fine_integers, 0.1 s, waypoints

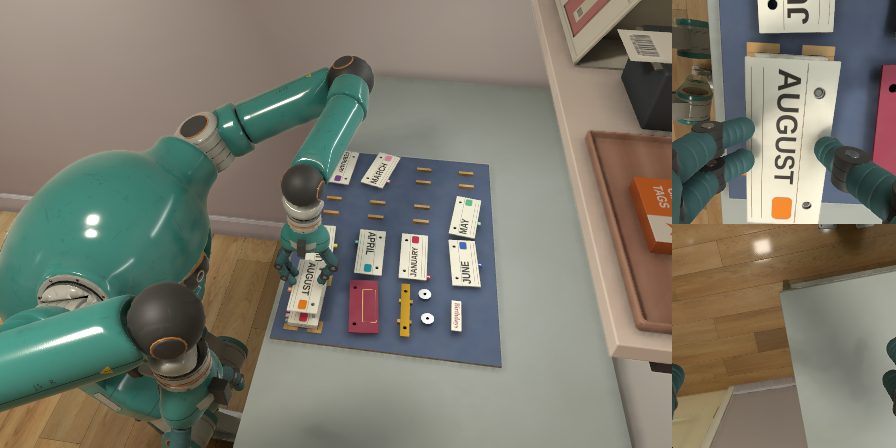R 371 -346 1072, 0 0 -100, 0 100 0, 126, tips 0 -75 146, 12 74 147, -12 74 147. L 363 67 896, -1 0 -100, 99 12 -1, 38, tips 0 29 145, 12 -27 147, -12 -27 147. Base. Camera 615 -610 1754, -19 68 -70, 96 27 0
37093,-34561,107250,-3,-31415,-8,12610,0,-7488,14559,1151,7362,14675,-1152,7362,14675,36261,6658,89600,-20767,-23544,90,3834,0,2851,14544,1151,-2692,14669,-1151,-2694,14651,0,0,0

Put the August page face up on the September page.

37104,-34557,107263,-10,-31419,1,12610,0,-7487,14560,1151,7360,14675,-1152,7361,14675,36250,6660,89183,-20936,-23477,44,2356,0,1384,14151,1151,-1647,14398,-1152,-1655,14371,-32,65,-4
